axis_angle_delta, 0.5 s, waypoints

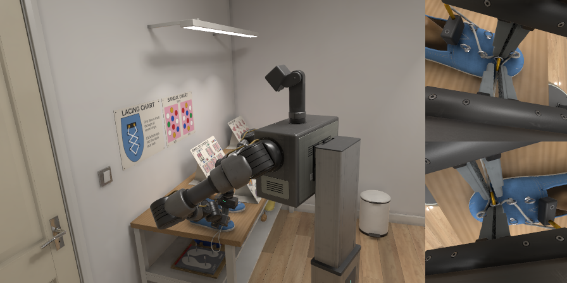R 455 18 63, 13 7 -99, 93 33 15, 3. L 445 55 52, 33 -64 -69, -93 -33 -15, 10. Base. Camera -528 1070 852, 68 -69 -25, -73 -68 -7

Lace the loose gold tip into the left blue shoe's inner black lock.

right position: 0.0 -0.4 0.2; rotation: -0.88 -0.24 -0.42 5.1; gripper: 0.3
left position: -0.6 1.2 1.2; rotation: -0.93 -0.31 -0.18 8.3; gripper: 1.0
